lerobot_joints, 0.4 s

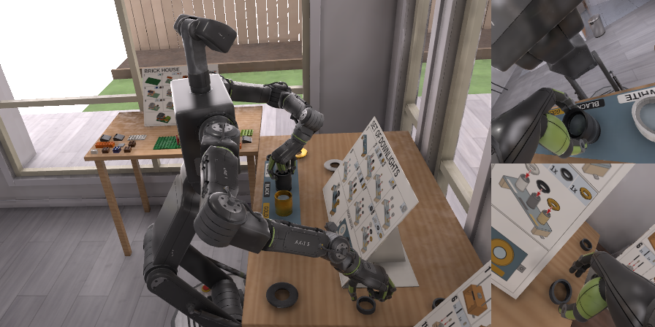R joints 81 103 -114 108 57 -26 36, 344 -529 869, -1 0 -100, 98 -18 -1, 58, tips 15 10 124, 24 83 125, 6 83 125, -10 40 66, -21 39 60. L joints 71 14 -84 103 109 -92 -83, 265 -11 947, 0 1 -100, 99 12 0, 50, tips 16 -12 125, 24 -78 126, 6 -77 125, -10 -42 56, -22 -41 51. Torso joints 462. Base. Camera -52 -1200 1752, 13 84 -52, 98 -21 -8
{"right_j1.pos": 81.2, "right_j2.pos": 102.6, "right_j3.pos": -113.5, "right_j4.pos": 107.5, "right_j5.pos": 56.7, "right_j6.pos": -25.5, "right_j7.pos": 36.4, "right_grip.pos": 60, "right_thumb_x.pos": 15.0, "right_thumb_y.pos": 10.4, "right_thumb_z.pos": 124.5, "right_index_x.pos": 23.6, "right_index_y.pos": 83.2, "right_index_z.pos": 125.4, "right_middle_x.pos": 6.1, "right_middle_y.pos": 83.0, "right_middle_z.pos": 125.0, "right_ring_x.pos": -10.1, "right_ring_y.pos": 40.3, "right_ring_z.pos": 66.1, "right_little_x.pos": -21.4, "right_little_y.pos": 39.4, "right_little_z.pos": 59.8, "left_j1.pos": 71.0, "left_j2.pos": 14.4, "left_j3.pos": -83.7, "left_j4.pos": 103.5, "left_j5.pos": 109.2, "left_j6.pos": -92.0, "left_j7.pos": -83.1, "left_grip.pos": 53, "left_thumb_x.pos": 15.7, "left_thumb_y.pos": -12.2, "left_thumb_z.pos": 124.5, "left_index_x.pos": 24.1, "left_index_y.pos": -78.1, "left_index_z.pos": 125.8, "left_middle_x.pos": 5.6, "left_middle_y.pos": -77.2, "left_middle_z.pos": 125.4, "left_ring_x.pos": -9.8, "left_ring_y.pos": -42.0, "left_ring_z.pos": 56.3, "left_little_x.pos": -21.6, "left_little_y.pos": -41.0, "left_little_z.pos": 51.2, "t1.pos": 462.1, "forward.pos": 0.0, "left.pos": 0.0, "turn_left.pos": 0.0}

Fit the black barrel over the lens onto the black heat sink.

{"right_j1.pos": 81.3, "right_j2.pos": 102.6, "right_j3.pos": -113.5, "right_j4.pos": 107.8, "right_j5.pos": 56.5, "right_j6.pos": -25.8, "right_j7.pos": 36.6, "right_grip.pos": 60, "right_thumb_x.pos": 15.1, "right_thumb_y.pos": 10.2, "right_thumb_z.pos": 124.5, "right_index_x.pos": 23.6, "right_index_y.pos": 83.4, "right_index_z.pos": 125.4, "right_middle_x.pos": 6.1, "right_middle_y.pos": 83.6, "right_middle_z.pos": 125.1, "right_ring_x.pos": -10.1, "right_ring_y.pos": 40.3, "right_ring_z.pos": 66.2, "right_little_x.pos": -21.1, "right_little_y.pos": 39.5, "right_little_z.pos": 59.9, "left_j1.pos": 79.8, "left_j2.pos": 5.9, "left_j3.pos": -93.6, "left_j4.pos": 98.3, "left_j5.pos": 114.5, "left_j6.pos": -98.6, "left_j7.pos": -106.8, "left_grip.pos": 57, "left_thumb_x.pos": 15.9, "left_thumb_y.pos": -8.7, "left_thumb_z.pos": 124.6, "left_index_x.pos": 23.6, "left_index_y.pos": -81.3, "left_index_z.pos": 125.5, "left_middle_x.pos": 5.9, "left_middle_y.pos": -80.4, "left_middle_z.pos": 125.5, "left_ring_x.pos": -9.7, "left_ring_y.pos": -41.2, "left_ring_z.pos": 56.2, "left_little_x.pos": -21.7, "left_little_y.pos": -40.2, "left_little_z.pos": 51.2, "t1.pos": 462.1, "forward.pos": -0.1, "left.pos": 0.0, "turn_left.pos": 0.0}
